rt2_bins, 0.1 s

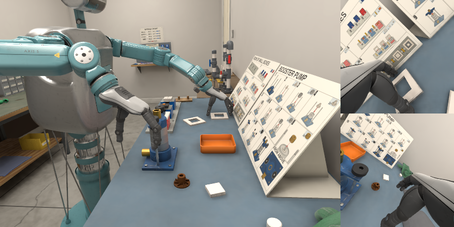R 420 -472 154, 0 0 -100, 97 -25 0, 89, tips 15 -5 124, 21 99 125, 4 99 125. L 663 111 20, 1 5 -100, -100 -1 -1, 94, tips 15 8 124, 21 -102 126, 4 -101 126. Base. Camera 580 -957 382, -14 94 -31, 99 13 -7

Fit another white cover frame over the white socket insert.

0 128 128 128 128 128 128 18 128 128 128 128 128 128 128 128 128 128 128 127 128 128 128 5 128 128 128 128 128 128 128 128 128 128 128 128
